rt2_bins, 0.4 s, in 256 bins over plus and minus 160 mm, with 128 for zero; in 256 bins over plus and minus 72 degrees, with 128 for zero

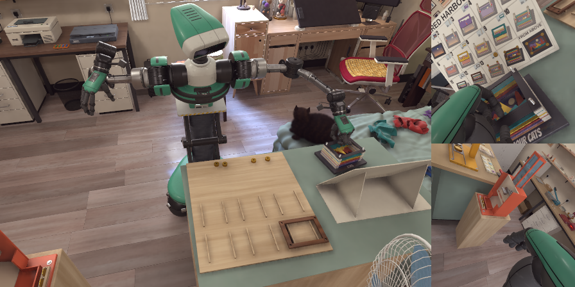R 327 -449 309, 0 0 -100, 76 -65 0, 96, tips 15 -12 123, 21 106 124, 4 106 125, -13 107 122, -28 104 102. L 482 596 73, 4 -2 -100, -98 -21 -4, 6, tips 18 -32 107, 18 -61 108, 6 -45 63, -10 -42 56, -22 -42 51. Base. Camera 1336 -154 925, -74 13 -66, 18 98 0

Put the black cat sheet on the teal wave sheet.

0 128 128 128 128 128 128 0 128 128 128 128 128 128 128 128 128 128 128 128 128 128 128 128 128 125 128 128 128 255 128 128 129 128 128 128 128 128 128 128 128 128 128 128 128 128 128 128
